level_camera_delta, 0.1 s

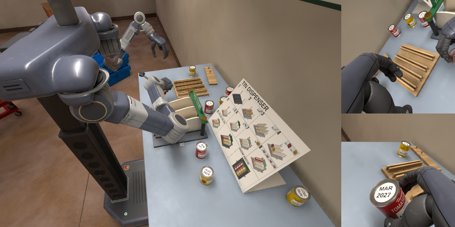R -81 624 872, -13 91 39, 64 -23 73, 47, tips 15 15 124, 23 77 126, 7 77 125, -10 42 56, -22 41 51. L -94 475 1035, 0 100 0, -94 0 34, 52, tips 15 -13 124, 24 -80 125, 6 -80 125, -10 -40 66, -21 -39 60. Base. Camera 720, -4 69 72, 100 5 0

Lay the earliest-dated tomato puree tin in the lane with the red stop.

R501492486494486489485t502522496i499489498m500489498r500500500l501499500 L500500500500500500501i500500500m500500500r500500500l500500500 B500500500
